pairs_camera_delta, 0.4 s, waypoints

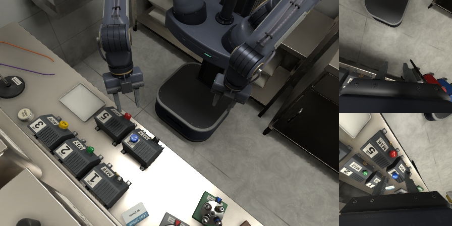R -133 -25 761, 3 76 65, 94 -25 24, 50. L 181 -28 808, -8 48 87, 92 37 -12, 41. Camera 840, 8 -49 -87

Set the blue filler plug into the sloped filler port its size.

R: position x=-21 y=-83 z=+56 rotation rx=+0.4 ry=+0.2 rz=-0.3 | L: position x=-108 y=+28 z=-27 rotation rx=+1.6 ry=-11.3 rz=-20.5 grip=-2
